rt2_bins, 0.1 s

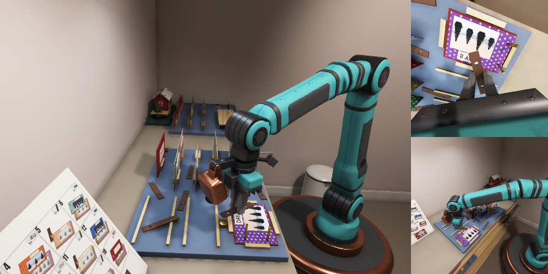R 403 -580 90, 0 0 -100, 90 44 0, 19. Base. Camera 969 -741 532, -92 10 -38, 9 99 5

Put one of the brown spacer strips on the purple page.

0 131 132 130 128 128 113 222 128 128 128
